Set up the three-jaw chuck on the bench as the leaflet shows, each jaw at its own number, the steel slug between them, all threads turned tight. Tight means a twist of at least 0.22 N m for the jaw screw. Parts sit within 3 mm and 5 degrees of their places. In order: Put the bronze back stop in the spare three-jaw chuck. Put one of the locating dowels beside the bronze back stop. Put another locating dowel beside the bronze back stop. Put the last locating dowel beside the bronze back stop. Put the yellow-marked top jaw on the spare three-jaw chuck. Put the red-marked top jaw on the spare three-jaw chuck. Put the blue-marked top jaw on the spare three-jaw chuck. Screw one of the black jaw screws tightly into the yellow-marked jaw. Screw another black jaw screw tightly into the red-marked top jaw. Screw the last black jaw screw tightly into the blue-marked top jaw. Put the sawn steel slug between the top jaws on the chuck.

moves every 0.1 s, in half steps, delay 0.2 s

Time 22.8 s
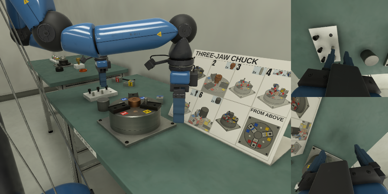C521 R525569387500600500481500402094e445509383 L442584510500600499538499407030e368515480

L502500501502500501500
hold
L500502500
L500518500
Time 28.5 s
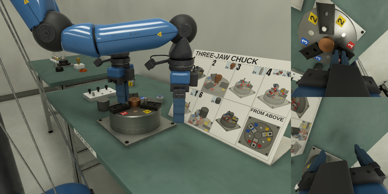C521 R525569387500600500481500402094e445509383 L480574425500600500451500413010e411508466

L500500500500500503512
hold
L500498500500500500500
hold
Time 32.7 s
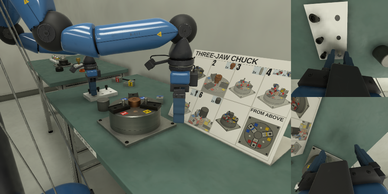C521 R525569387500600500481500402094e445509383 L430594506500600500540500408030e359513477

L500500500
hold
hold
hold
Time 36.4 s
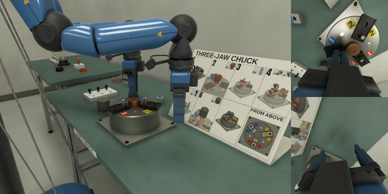C521 R526569387500600500481500402094e445509383 L488572444500600499476499403010e413508472

L500510500
L500508500
hold
hold
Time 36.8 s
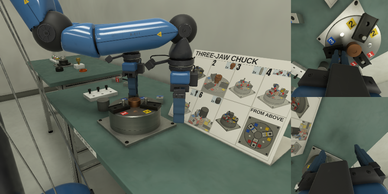C521 R525569387500600500481500402094e445509383 L488574444500600499476499403010e413508472

L500502500500502500512
L500500500
hold
hold
hold
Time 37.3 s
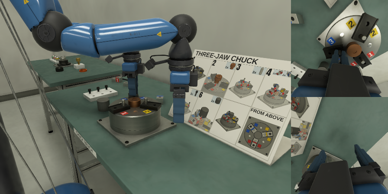C521 R525569387500600500481500402094e445509383 L488574444500600499475499403010e413508472

L497498500
hold
hold
hold
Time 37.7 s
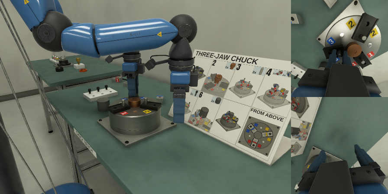C521 R525569387500600500481500402094e445509383 L488574445500600499475499403022e413508472

L500474503500496500500
L499454514500488500534
L495470544502468501500
L491496576502444501500
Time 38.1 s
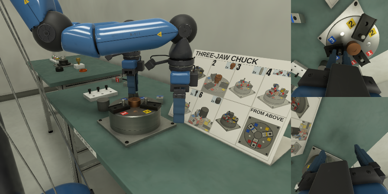C521 R526569387500600500481500402094e445509383 L488569446500600499479499402022e412509473

L486510602500424500500
L484516618500412500500
L485518624500408500500
L485520624503406500500
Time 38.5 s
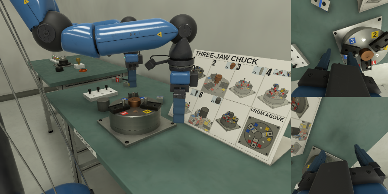C521 R525569387500600500481500402094e445509383 L485570467500600499534499406056e406511480

L485520624503406500500
L486518622502408501500
L483518622502408501500
L485518624503406500500
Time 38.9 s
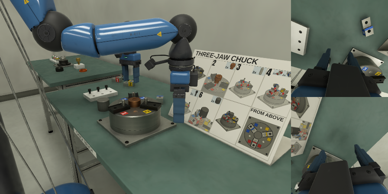C521 R525569387500600500481500402094e445509383 L482574495500600499588500452056e402513487

L485518624503406500500
L485518624500408500500
L485518624500408500500
L485518624503408500500
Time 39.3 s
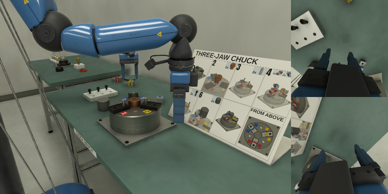C521 R525569387500600500481500402094e445509383 L478579522500600499597500523056e404512494

L487518625503406500500
L487516620502410501500
L490512600502426501500
L492510574503444500500
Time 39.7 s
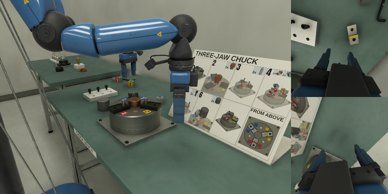C521 R525569387500600500481500402094e445509383 L474583549500600499558501581056e410508506

L494504541503470500500
hold
L500498500
L501500498500500500500
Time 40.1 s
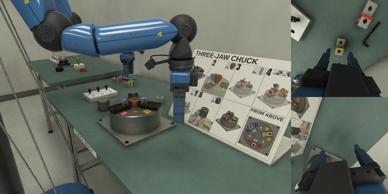C521 R525569387500600500481500402094e445509383 L473584560500600500535500594056e412505512

hold
hold
hold
hold
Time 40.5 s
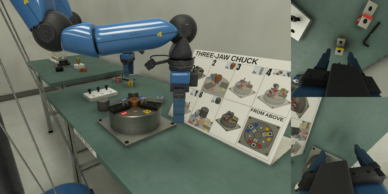C521 R525569387500600500481500402094e445509383 L473584560500600500535500594056e413505512

L500524500
L502550501
L502560501
L500554500
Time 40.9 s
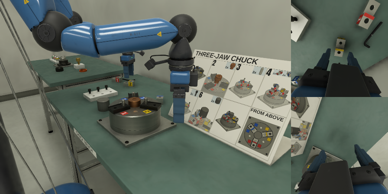C521 R525569387500600500481500402094e445509383 L473590560500600500535501594056e415503514

L500532500
hold
hold
L497498498500500500460
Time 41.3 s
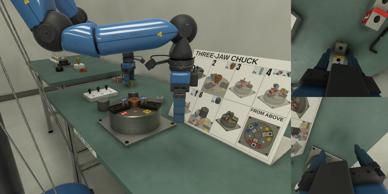C521 R526569387500600500481500402094e445509383 L474598560500600500535500594056e419500517

hold
hold
L500500503
hold
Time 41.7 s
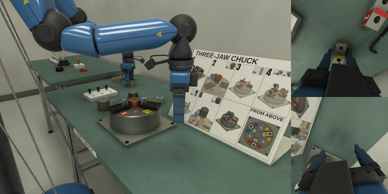C521 R525569387500600500481500402094e445509383 L473598560500600500535500594034e418500516

hold
L500500500
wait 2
L501468498
L503436492500506500500
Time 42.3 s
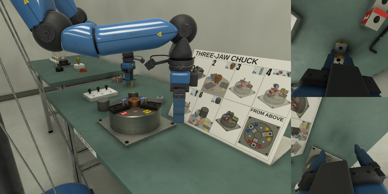C521 R525569387500600500481500402094e445509383 L473598560500600500535500594032e418500516

L508422466500524500500
L512424434500544500500
L519444404500564500500
L525466386500576500500
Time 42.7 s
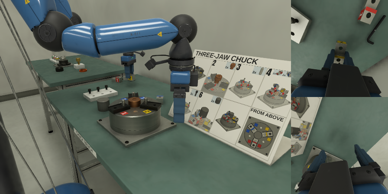C521 R526569387500600500481500402094e445509383 L475583553500600500551500586032e411507507

L527478380500580500500
L527480380500582500500
L527480380499584502500
L524478381497582500500
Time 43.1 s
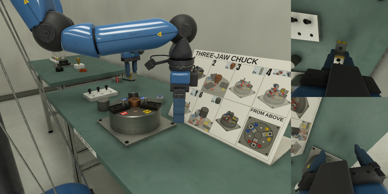C521 R526569387500600500481500402094e445509383 L481577527500600501591500541032e407511496

L525476379498582499500
L525478379500582500500
L527478380500582500500
L527478380497582500500
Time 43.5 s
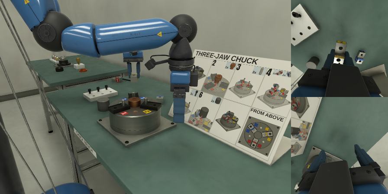C521 R525569387500600500481500402094e445509383 L486573500500600501598501479032e407511489

L527478380497582500500
L527476380500584500500
L525478379500584500500
L525478379498582499500
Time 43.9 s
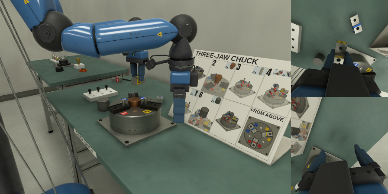C521 R526569387500600500481500402094e445509383 L492569474500600501566501425032e413509481

L525482379498580499500
L527486380500582500500
L527490383500580500500
L523494390497576500500
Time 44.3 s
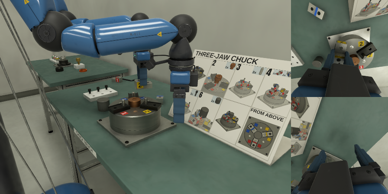C521 R525569387500600500481500402094e445509383 L498566447500600501508501400032e422503471

L518498413498560499500
L512502441498540499500
L506500472498520499500
L502496494
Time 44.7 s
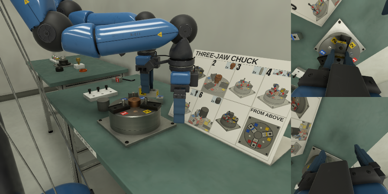C521 R526569386500600500481500402094e445509383 L503566427500600500462500407032e431496461

hold
hold
hold
L501498498
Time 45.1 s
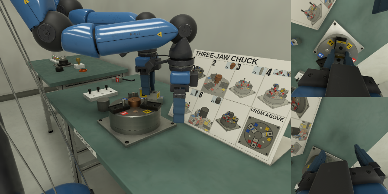C521 R525569387500600500481500402094e445509383 L503566427500600500460500408032e431495460

L501500498502500501500
L500504500
L499506502
L499508502
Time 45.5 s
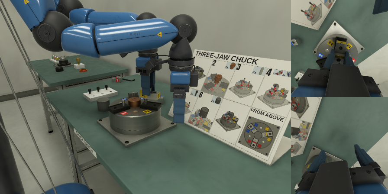C521 R526569387500600500481500402094e445509383 L503567427500600501460500408032e432494460

L499508502
L498508499
L498508499
L500506500
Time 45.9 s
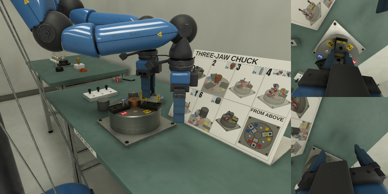C521 R526569387500600500481500402094e445509383 L503570427500600501460500408032e432494460

L500506500
L500508500
L500508500
L500506500
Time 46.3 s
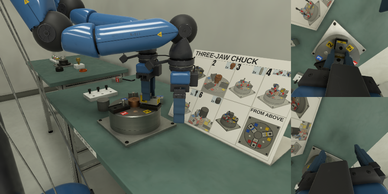C521 R526569387500600500481500402094e445509383 L503572427500600501460500408032e433493459

L497506500
hold
L497502500
hold
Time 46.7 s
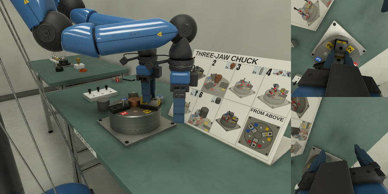C521 R525569387500600500481500402094e445509383 L503573427500600500460500408032e433493459

hold
L497502500500500500513
L500500500
L500498500
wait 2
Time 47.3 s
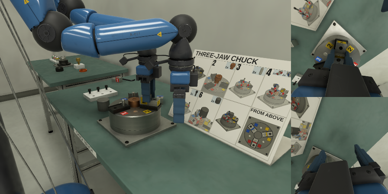C521 R525569387500600500481500402094e445509383 L503573427500600500460500408032e433493459

hold
hold
hold
L499472502
L497448508500500500511
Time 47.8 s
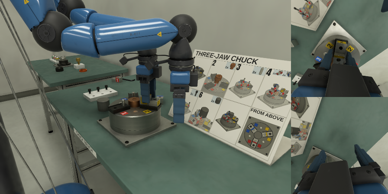C521 R525569387500600500481500402094e445509383 L503573427500600500460500408045e433493459

L488460529
L480484557
L471502588502502501500
L463512610
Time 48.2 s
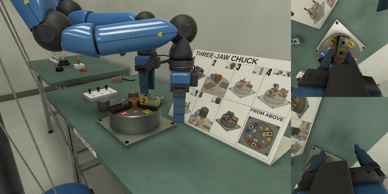C521 R525569386500600500481500402094e445509383 L501565433500600500460500408056e427499464

L460516617500502500500
L460516617500504500500
L461514616
L461514616502502501500
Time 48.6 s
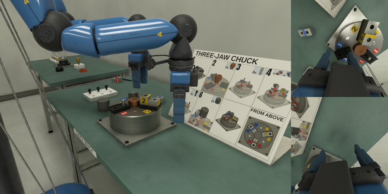C521 R525569387500600500481500402094e445509383 L493568458500600500458500409056e414508476

L461516616502502501500
L461516616500502500500
L463516617500504500500
L463516617
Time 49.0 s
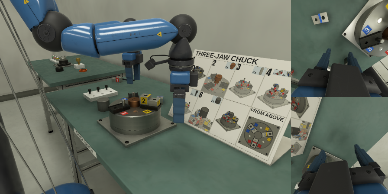C521 R525569387500600500481500402094e445509383 L484571484500600500457500410056e404512485

L461514616502502501500
L461514616502502501500
L463514617502502501500
L463514617502502501500
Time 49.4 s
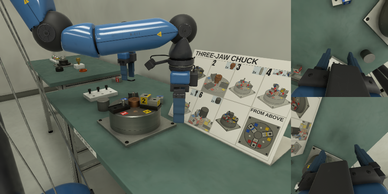C521 R525569387500600500481500402094e445509383 L475575510500600499455499411056e398514490

L463516617503504500500
L463516617
L463514617500502500500
L461514618500502500500
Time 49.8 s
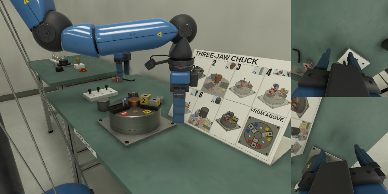C521 R525569387500600500481500402094e445509383 L466578536500600500453500412056e397513496

L461514618502502501500
L463514617502502501500
L464514618503504500500
L465512614
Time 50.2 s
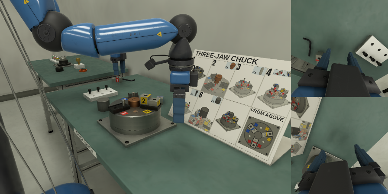C521 R525569387500600500481500402094e445509383 L458581562500600499451499413056e401510507

L470510593502502501500
L477506570
L488502539
hold
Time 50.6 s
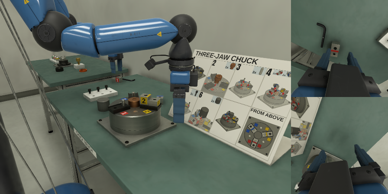C521 R525569387500600500481500402094e445509383 L451584582500600499449499414056e405504521

hold
hold
hold
hold
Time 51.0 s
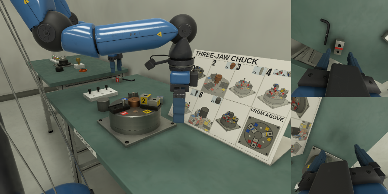C521 R525569387500600500481500402094e445509383 L450584584500600500450500414056e405504521

L502528504500502500500
L502554504500504500500
L500560503
L502554501
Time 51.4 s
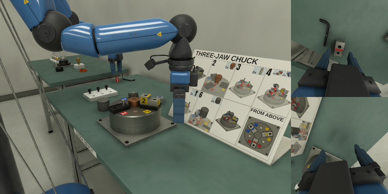C521 R525569387500600500481500402094e445509383 L451590584499600500448499415056e407502524

L500532500
L500508500
hold
L500498500500500500460
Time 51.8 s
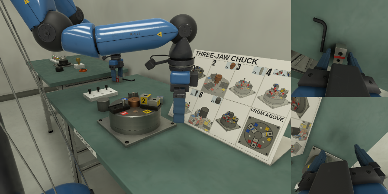C521 R526569387500600500481500402094e445509383 L451598584499600500448500415056e411498529

hold
hold
hold
hold
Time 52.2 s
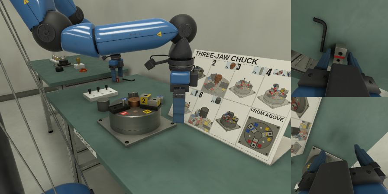C521 R525569387500600500481500402094e445509383 L451598584499600500448500415056e411497529

hold
hold
hold
hold
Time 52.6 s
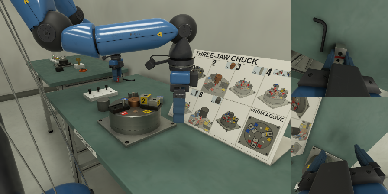C521 R525569387500600500481500402094e445509383 L451598584499600500448500415032e411497529

hold
L500468497
L502436491500498500500
L507424468501492498500
L510430437500488500500
L511448408500482500500
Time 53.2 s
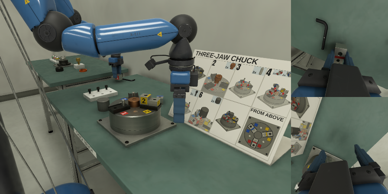C521 R526569387500600500481500402094e445509383 L451589583500600500449500414032e405504520

L518468389500476500500
L520482380500474500500
L520484380500474500500
L520484380498474499500
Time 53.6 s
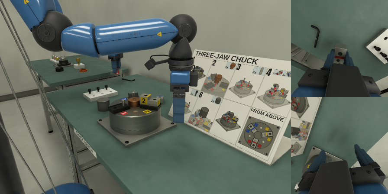C521 R525569387500600500481500402094e445509383 L455580562500600501463500407032e398512503

L518482379498474499500
L518482379497474500500
L520482380497476500500
L520484380500476500500
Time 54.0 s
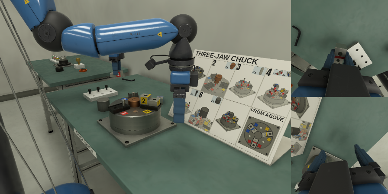C521 R526569387500600500481500402094e445509383 L459577535500600500482500402032e390515492

L519484377500474500500
L518482379498474499500
L518482379498474499500
L521482378498474499500
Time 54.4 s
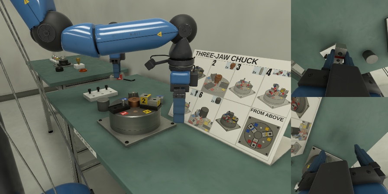C521 R526569387500600500481500402094e445509383 L463573508499600501502501400032e386515487

L521482378498474499500
L521482378497474500500
L521482378497474500500
L521482378500474500500
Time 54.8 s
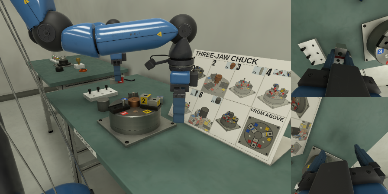C521 R525569387500600500481500402094e445509383 L468570482500600500521500402032e389515484

L519482377500474500500
L519482377498474499500
L519484377498474499500
L521488378498476499500
